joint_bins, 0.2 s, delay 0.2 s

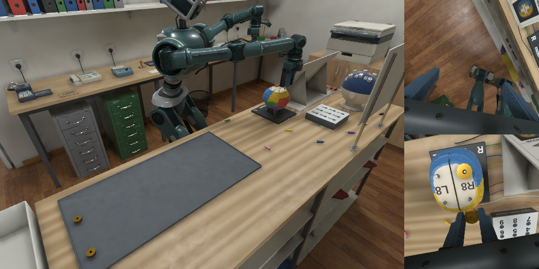R joints 96 -14 -90 18 -87 95 -118, 607 10 188, 0 -1 -100, 49 87 -1, 24. L joints 121 72 -97 114 -71 107 -125, 368 331 284, 0 0 -100, 19 -98 0, 110. Torso joints 365. Base. Camera 536 -1216 642, -27 79 -56, 95 31 -2

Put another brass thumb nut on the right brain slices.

127 134 128 142 128 127 137 0 128 128 128 128 128 128 128 255 128 128 128 128
